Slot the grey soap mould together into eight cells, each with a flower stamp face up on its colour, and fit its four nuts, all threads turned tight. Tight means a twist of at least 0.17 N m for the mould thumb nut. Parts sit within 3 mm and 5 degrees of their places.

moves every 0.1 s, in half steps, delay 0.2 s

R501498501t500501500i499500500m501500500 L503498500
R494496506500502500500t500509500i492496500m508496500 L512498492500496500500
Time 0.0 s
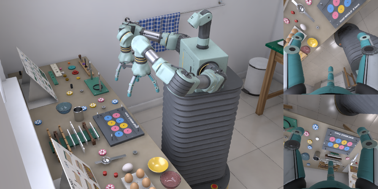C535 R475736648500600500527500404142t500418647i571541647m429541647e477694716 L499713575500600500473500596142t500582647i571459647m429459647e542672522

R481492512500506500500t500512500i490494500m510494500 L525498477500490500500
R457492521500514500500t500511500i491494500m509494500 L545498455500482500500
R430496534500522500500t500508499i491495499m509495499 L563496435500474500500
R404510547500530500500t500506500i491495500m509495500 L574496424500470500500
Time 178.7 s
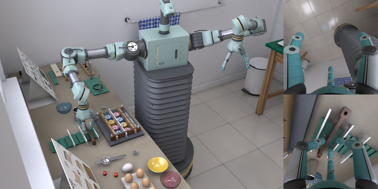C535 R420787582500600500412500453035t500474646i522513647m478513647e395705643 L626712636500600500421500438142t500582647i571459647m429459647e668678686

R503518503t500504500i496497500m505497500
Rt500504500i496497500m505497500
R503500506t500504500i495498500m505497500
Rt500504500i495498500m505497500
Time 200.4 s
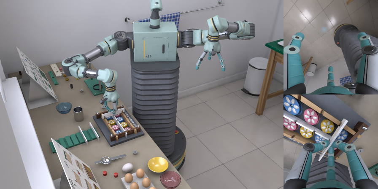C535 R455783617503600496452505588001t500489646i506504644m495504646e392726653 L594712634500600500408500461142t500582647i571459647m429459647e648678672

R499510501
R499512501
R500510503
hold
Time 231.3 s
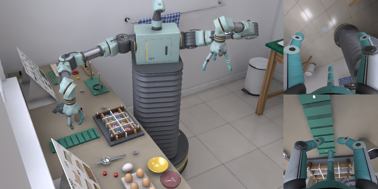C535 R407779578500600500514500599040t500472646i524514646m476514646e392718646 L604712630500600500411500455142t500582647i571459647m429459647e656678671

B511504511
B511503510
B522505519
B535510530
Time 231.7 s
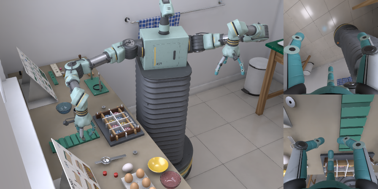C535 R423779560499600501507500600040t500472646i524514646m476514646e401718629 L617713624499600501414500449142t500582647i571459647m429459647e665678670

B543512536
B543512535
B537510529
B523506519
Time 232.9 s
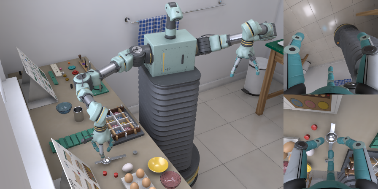C535 R451779528500600500494500600040t500472646i524514646m476514646e422718592 L635712617500600500421500438142t500582647i571459647m429459647e677678667

hold
hold
hold
hold
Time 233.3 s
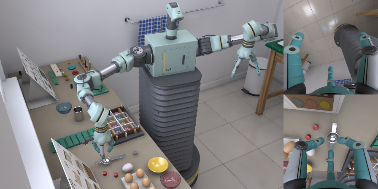C535 R451779528500600500494500600040t500472646i524514646m476514646e422718592 L635712617500600500421500438142t500582647i571459647m429459647e678678667

R490494512500504500500i499500500
R477488528499510499500t500504499i495497499m504497499
R448488550497520497500t500503500i497498500m502498500
R425492560496528496500i497498499m503498499
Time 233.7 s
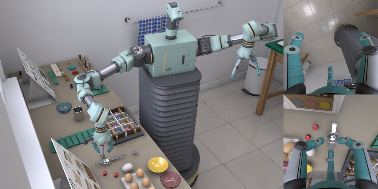C535 R451779528500600500495500600040t500472646i524514646m476514646e422718593 L635712617500600500421500438142t500582647i571459647m429459647e678678667

R399496557496538493500t500505499i494496498m506496498
R390498538495544491500t500501500i499499500m501500500
R387500503492550491500t500503499i495497499m504498499
R395506468492550491500t500498501i503502502m498502502
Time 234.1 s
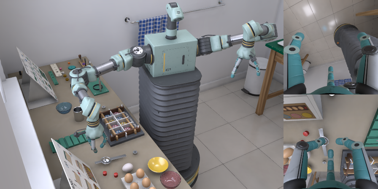C535 R439778537502600498510502599031t500476646i520512646m479512645e413715604 L635712617500600500421500438142t500582647i571459647m429459647e678678667

R408520435492546494500i503502501
R424534417493540496500
R448548425494528497500
R467554445496518498500m499500500
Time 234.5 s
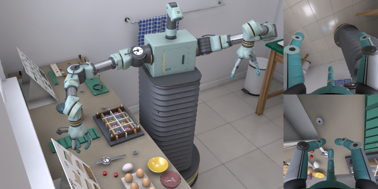C535 R420779533506600492540505592030t500476646i519511646m480512646e411714608 L635712617500600500421500438142t500582647i571459647m429459647e678678667

R487550471
R496538490497504503500
R500520500
hold
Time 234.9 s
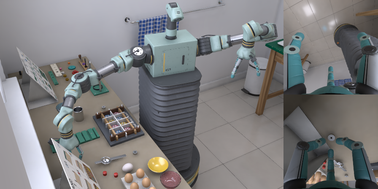C535 R412789522507599489552506585033t500476647i521512646m479512647e418720598 L635712616500600500421500438142t500582647i571459647m429459647e678678667

hold
R503496503500500500500
hold
hold
L501498504
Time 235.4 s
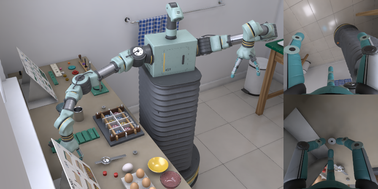C535 R412792522506599489553507585033t500476647i521512646m479512647e418722598 L635712617500600500421500438142t500582647i571459647m429459647e678678667

hold
R501496501
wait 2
R500500503
R498504504
R498514504
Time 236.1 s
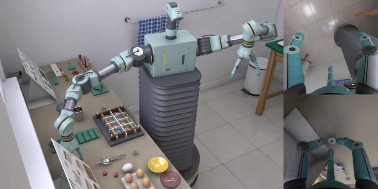C535 R412792522506599489553507585033t500476647i521512646m479512647e419722598 L635712617500600500421500438142t500582647i571459647m429459647e678678667

R500522503
R503522503
R503516503
R500506503
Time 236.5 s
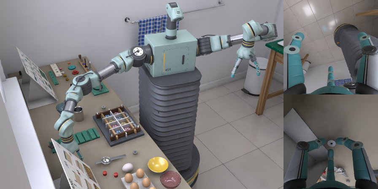C535 R412795522506599489553507585033t500476647i521512646m479512647e419723597 L635712617500600500421500438142t500582647i571459647m429459647e678678667

hold
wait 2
Rt500505500i496498500m504497500
hold
Rt500505500m505498500
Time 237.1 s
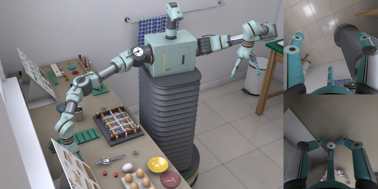C535 R412797522506599489553507585033t500476647i521512646m479512647e419724597 L635712617500600500421500438142t500582647i571459647m429459647e678678667

Rt500505500i496498500m505498500
Rt500505500i496498500m505498500
Rt500505500i501500500m501500500
Rt500502498i497498498m505497497
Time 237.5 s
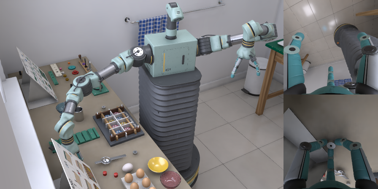C535 R412797522506599489553507585023t500481647i518510646m483510647e419724597 L635712617500600500421500438142t500582647i571459647m429459647e678678667

Rt500505497i492495496m509495495
Rt500507496i487493494m513492493
Ri488494494m511493494
Ri489494495m511494495
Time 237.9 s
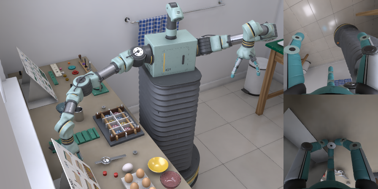C535 R412797522506599489553507585021t500483646i517510646m484509647e419724597 L635712617500600500421500438142t500582647i571459647m429459647e678678667

Rt500508496m511495495
hold
hold
R500496517
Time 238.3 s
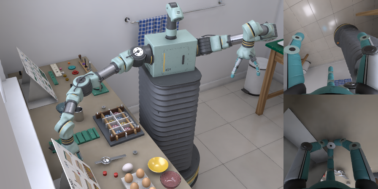C535 R412797522506599489553507585020t500483646i516509646m484508646e419724597 L635712617500600500421500438142t500582647i571459647m429459647e678678667

R498494532
R495494541
R496494534
R498496521
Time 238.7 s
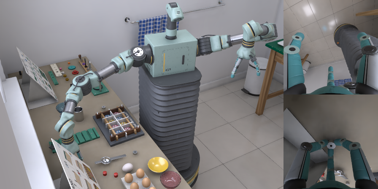C535 R412797524506599489553507585020t500483646i516510646m484509646e418723599 L635712617500600500421500438142t500582647i571459647m429459647e678678667

hold
R503496503
hold
hold
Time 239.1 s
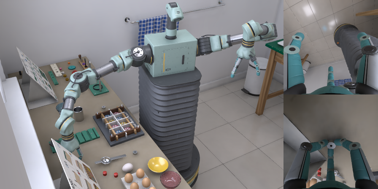C535 R411797528506599488553507585020t500483646i516510646m484509646e414722603 L635712617500600500421500438142t500582647i571459647m429459647e678678667

Rt500505498i492495496m509496496
R501498501t500502499i497498499m503499499
R501496501t500499500i501500500m499500500
R501494501t500498500i502501500m498501500
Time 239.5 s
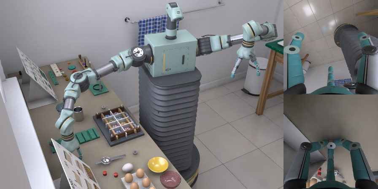C535 R411797528506599489553507585020t500483646i517510646m484509646e415722603 L635712617500600500421500438142t500582647i571459647m429459647e678678667

R500488503t500497500i503502500m497502500
R500482503t500496500i503502500m497502500
R501470501504494502500t500492500i505503500m494504500
R503462500508486506500
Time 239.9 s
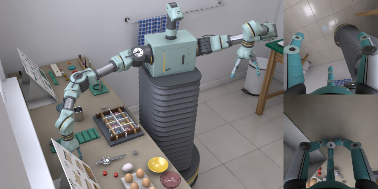C535 R411796528506599489553507585026t500480646i519511646m482510647e415721603 L635712617500600500421500438142t500582647i571459647m429459647e678678667

R504472499515476510500t500495500
R504492499518470513500i502501500
R503502500515476510500
hold
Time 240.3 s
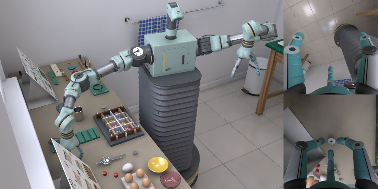C535 R411791528503600495544503590038t500473646i523513646m477513647e416720601 L635712617500600500421500438142t500582647i571459647m429459647e678678667

hold
hold
hold
hold
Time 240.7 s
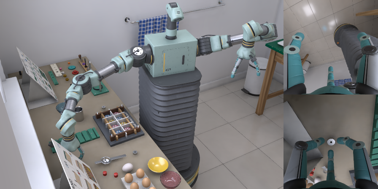C535 R411792528500600500537500593039t500473646i524514646m476514647e419721597 L635712617500600500421500438142t500582647i571459647m429459647e678678667

hold
R503514503t500503500i497498500m504498500
R503528503t500504500i496498500m505497500
R501532504i496498500
R500520503t500504500i496498500m505497500
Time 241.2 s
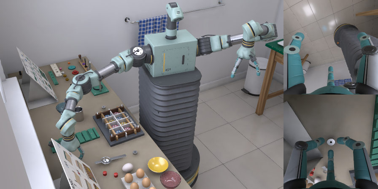C535 R411793528500600500537500593038t500473646i524514646m477513647e419721597 L635712617500600500421500438142t500582647i571459647m429459647e678678667

Rt500504500i496498500m505497500
R503500503t500504500i496498500m505497500
Rt500504500i496498500m505497500
Rt500504501i496497500m505497500
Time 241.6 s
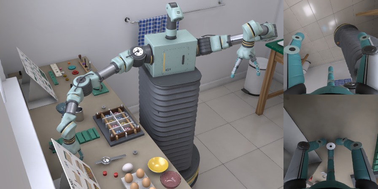C535 R411797528500600500537500593027t500478646i519511647m483510647e420723597 L635712617500600500421500438142t500582647i571459647m429459647e678678667

Rt500501500i498499499m502499499
Rt500503498i494497497m506496496
Rt500507496i490494494m510494494
Rt500508496i489494494m511494494
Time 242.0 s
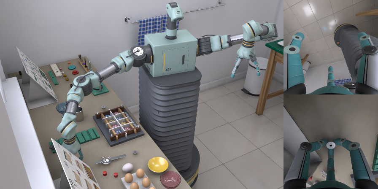C535 R411797528500600500537500593021t500481647i517510647m485509648e420723597 L635712617500600500421500438142t500582647i571459647m429459647e678678667

hold
hold
R501494501
R501486501
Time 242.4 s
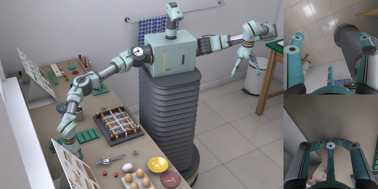C535 R411798528500600500537500593019t500481646i516509646m486508646e420723597 L635712617500600500421500438142t500582647i571459647m429459647e678678667

R501464504500498500500
R504442510500488500500
R512420527500458500500
R523414547500422500500
R531426564500392500500
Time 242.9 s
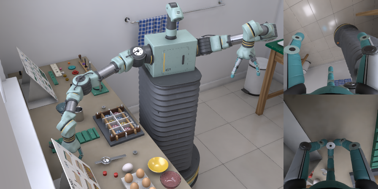C535 R411793528500600500535500594019t500481646i516509646m486508646e419721598 L635712617500600500421500438142t500582647i571459647m429459647e678678667

R538446572500376500500
R543466572500368500500
R545478568500366500500
R548486565501366499500
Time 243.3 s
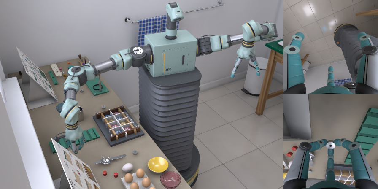C535 R416781538499600500479500598019t500481646i516509646m486508646e411714608 L635712617500600500421500438142t500582647i571459647m429459647e678678668

R551490562501366499500
R555494561501366499500
R557496557500366500500
R559496554501366499500
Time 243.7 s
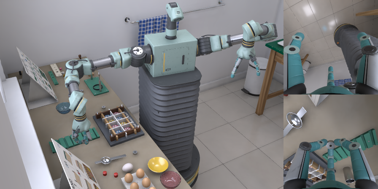C535 R424778549500600500414500551019t500481646i516509646m486508646e406710617 L635712617500600500421500438142t500582647i571459647m429459647e678678667

R562496548501366499500
R565496546503366500500
R568498543500366500500
R571498540500366500500
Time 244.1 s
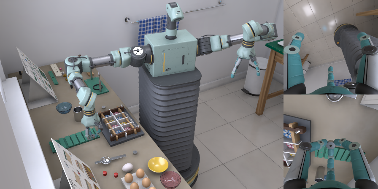C535 R435778558500600500404500471019t500481646i516509646m486508646e405707621 L635712617500600500421500438142t500582647i571459647m429459647e678678667

R573498536500368500500
R573498533501372499500
R567498527501384499500
R549506520501416499500
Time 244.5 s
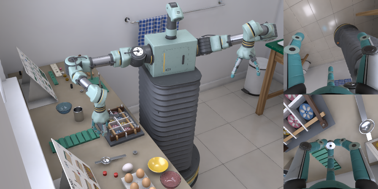C535 R447778565499600500457500410019t500481646i516509646m486508646e405707621 L635712617500600500421500438142t500582647i571459647m429459647e678678667

R528514512500452500500
R511514506i491495496m510494495
hold
hold
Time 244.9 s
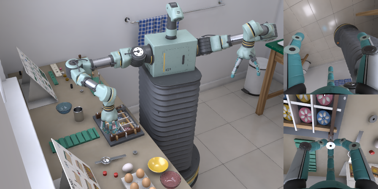C535 R457779569500600500512500401019t500481646i516509646m486508646e406710617 L635712617500600500421500438142t500582647i571459647m429459647e678678667

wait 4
R499498501
R500502503
R500504503
R500508503
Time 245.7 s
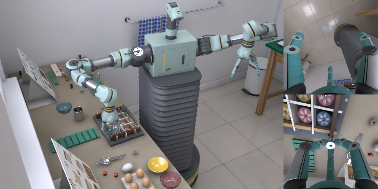C535 R457780569500600500514500401019t500481646i516509646m486508646e406710617 L635712617500600500421500438142t500582647i571459647m429459647e678678667

R500508503
R500510503
R500510503
R500510503
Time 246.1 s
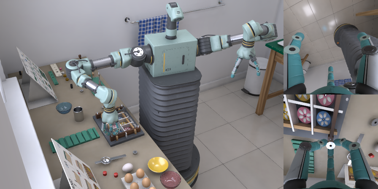C535 R457782569500600500514500401019t500481646i516509646m486508646e406710617 L635712617500600500421500438142t500582647i571459647m429459647e678678667

R501510501
R501508501
R501506501
hold
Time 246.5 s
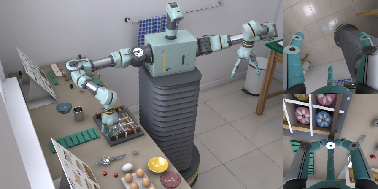C535 R457784569500600500514500401019t500481646i516509646m486508646e407711616 L635712617500600500421500438142t500582647i571459647m429459647e678678667

hold
hold
R501498501500548500500t500509496i490494495m511494495
R501498501500596500500
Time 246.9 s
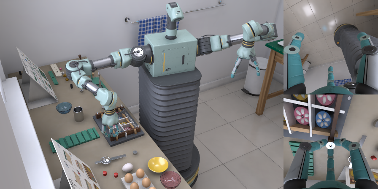C535 R457785569500600500514500401019t500481646i516509646m486508646e407711616 L635712617500600500421500438142t500582647i571459647m429459647e678678667

R500498503500634500500
R501498501499642501500
R503498503499644501500
R503498503499642501500
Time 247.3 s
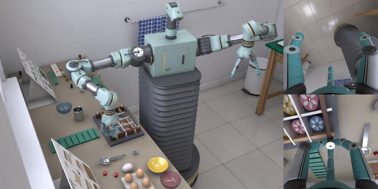C535 R457785569500600500470500405019t500481646i516508646m486508646e407711616 L635712617500600500421500438142t500582647i571459647m429459647e678678667

R501498501499642499500
R501498501499642499500
R503498500499644499500
R503498500499644501500
